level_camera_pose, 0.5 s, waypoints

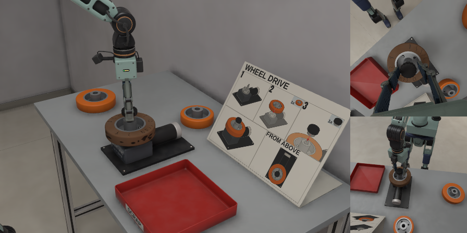R -143 605 1112, 1 100 1, -16 -1 99, 59. Base. Camera 779, 0 49 87, 100 0 0
R464651528501600501484499599059 B500500500

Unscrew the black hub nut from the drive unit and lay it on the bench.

R464651528501600501578499563059
